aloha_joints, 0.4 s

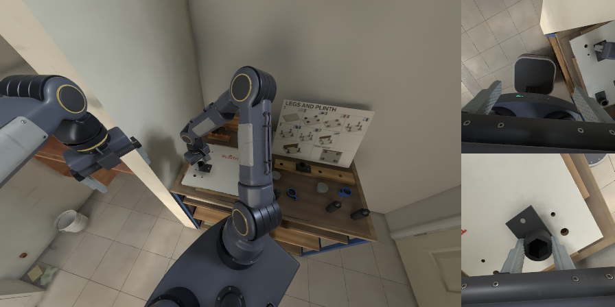R joints 18 32 14 109 -40 45 24, 431 -265 77, -1 0 -100, 0 100 0, 38. L joints -44 25 0 80 -14 89 47, 377 -14 366, 0 0 -100, 0 -100 0, 110. Torso joints 580. Base. Head -46 52. Camera 25 -55 726, 42 -45 -79, -73 -69 0
[-0.775, 0.433, 0.008, 1.401, -0.250, 1.561, 0.817, 1.00, 0.315, 0.554, 0.240, 1.905, -0.701, 0.794, 0.416, 0.35, 0.580, 0.000, 0.000, 0.000, -0.811, 0.909]

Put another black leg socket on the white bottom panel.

[-0.774, 0.433, 0.008, 1.400, -0.249, 1.561, 0.816, 1.00, 0.292, 0.560, 0.238, 1.910, -0.703, 0.789, 0.441, 0.29, 0.580, 0.000, 0.000, 0.001, -0.810, 0.908]
